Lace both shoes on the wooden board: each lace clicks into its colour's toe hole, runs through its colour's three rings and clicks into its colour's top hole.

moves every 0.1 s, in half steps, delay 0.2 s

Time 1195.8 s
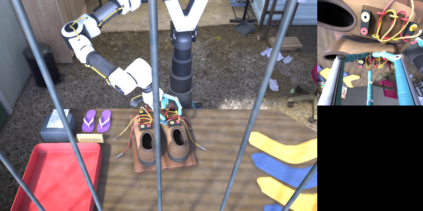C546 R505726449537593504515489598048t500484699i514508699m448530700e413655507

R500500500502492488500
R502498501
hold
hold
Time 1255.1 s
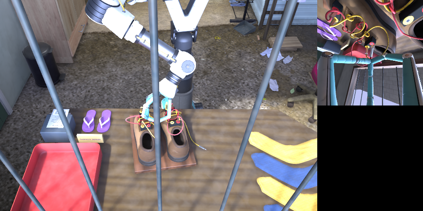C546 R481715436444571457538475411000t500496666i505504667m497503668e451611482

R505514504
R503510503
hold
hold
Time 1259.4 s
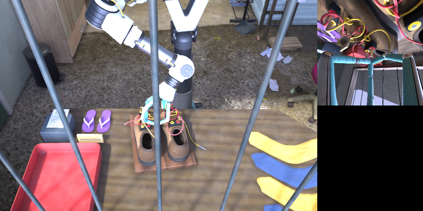C546 R480719436444571457538476411000t500496666i504505667m497503668e450615481

Rt500489501i510503500m490505499
Rt500489502i511504501m488506500
Rt500494502i506504502m493504502
Rt500499501i502501501m498501501
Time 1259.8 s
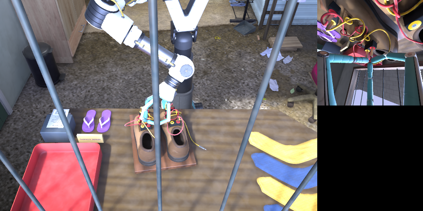C546 R480719436444571457538476411016t500485667i512507667m488507667e450615481

hold
Rm501500500
Ri499500500
hold
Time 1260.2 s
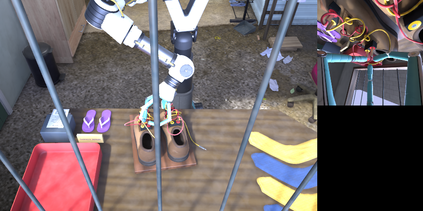C546 R480719436444571457538476411020t500484668i514508668m486508668e450615481

hold
R505494504
R510486508
R515474512
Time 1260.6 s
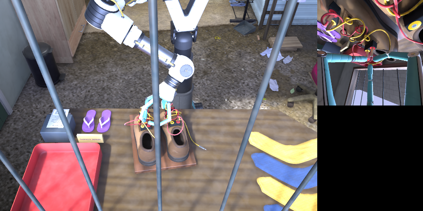C546 R480719436444571457538476411019t500484668i514508668m486508668e450615481

R521462517
R526448521
R532432523
R535416526
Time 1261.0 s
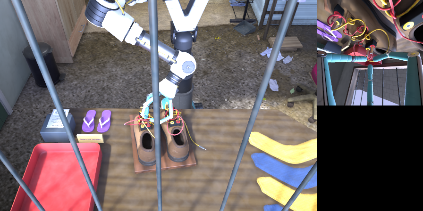C546 R483714438444571457538476411019t500484668i514508668m486508668e451612482

R535404526
R531410525
R524430520
R516454513
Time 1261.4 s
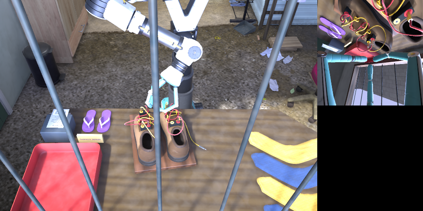C546 R489699442444571456538475411019t500484668i514508668m486508668e452604483

hold
hold
hold
hold
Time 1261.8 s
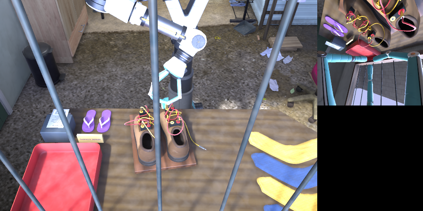C546 R490694444444571457538476411019t500484668i514508668m486508668e453601484

R514498503498506495500
R527498502494514487500
R554500499490526475500
R576502497487538463500
R594504496485546456500
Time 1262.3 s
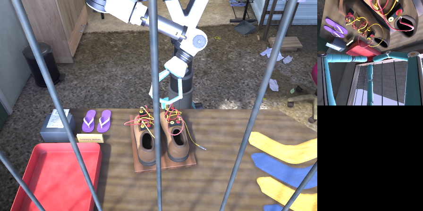C546 R493694444445572458533473410019t500484668i514508668m486508668e454602483

R600504496486552452500
R603506495486556452500
R599510493488558453500
R591520492490560453500e525536484
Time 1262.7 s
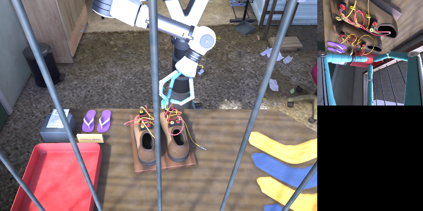C546 R508696443455582466500461408019t500484668i514508668m486508668e460607480

R583530489493562457500e523538485
R572542485495564457500
R563556482497564458500
R555566479500564461500
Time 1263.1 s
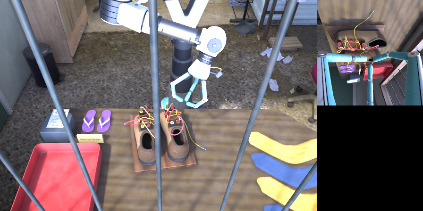C546 R524700442467591476458463417019t500484668i514508668m486508668e465613478

R550574476502566462500
R548576476505566465500
R546578475507568466500
R544578476508568469500
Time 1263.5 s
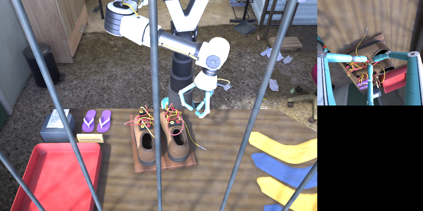C546 R534712439481597486423477440019t500484668i514508668m486508668e466624476

R541578477509564471500
R533578481509552478500
R522578487508538486500
R511578494504522491500
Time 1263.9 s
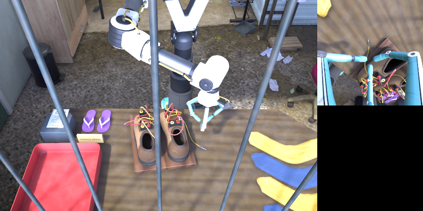C546 R543726436495600497404494474019t500484668i514508668m486508668e468636475

R501578498
R494578500
R491576501
R491576501500500500500
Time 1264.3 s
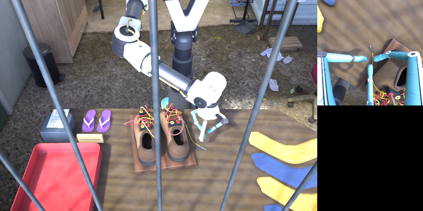C546 R545739434500600500401500487019t500484668i514508668m486508668e469644475

R493574502
R493564502
R495546502
R497526503
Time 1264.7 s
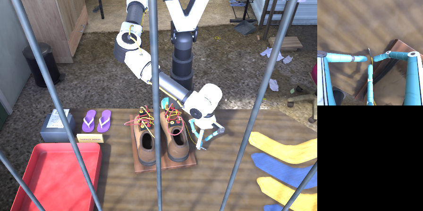C546 R543752434500600500401500487019t500484668i514508668m486508668e470651476

hold
R501502503
hold
hold
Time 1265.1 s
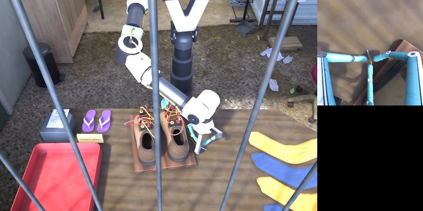C546 R542757434500600500401500487019t500484668i514508668m486508668e470653477

hold
R493498502
R485498501
R473498498
R468498498
R465498497
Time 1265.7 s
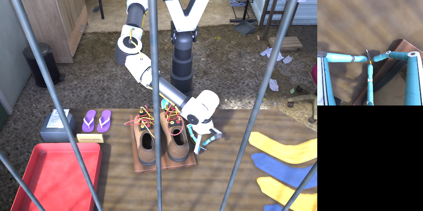C546 R541757434500600500401500487019t500484668i514508668m486508668e468653477

R465498497
R457500496
R454498497m499507501
R468492498m498508501
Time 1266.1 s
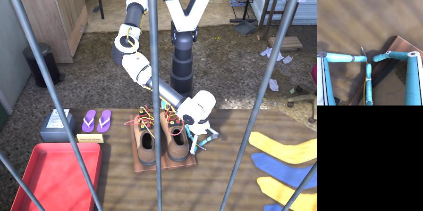C546 R537757433499600500401499488017t500484668i514508668m487501667e466652477

R490480503500496494500m497511502
R508464512500500494500m496513502
R518448520501504492500m496513502e493472495
R524448522500508494500m498512501e495472496
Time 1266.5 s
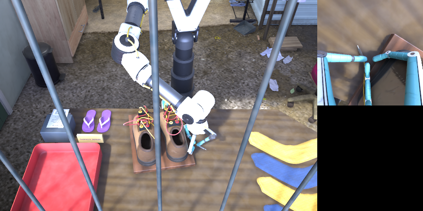C546 R535756433497600499401497490017t500484668i513508668m487501667e465651477

R524458520501508496500m501503500
R520472514501506498500m502497499
Rm502494499
hold
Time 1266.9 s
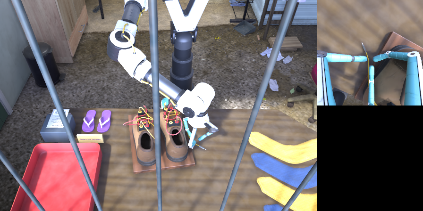C546 R537748436499600500400499495022t500484668i513508668m485514668e464647477

hold
Rm500499500
hold
R501504503499500502500
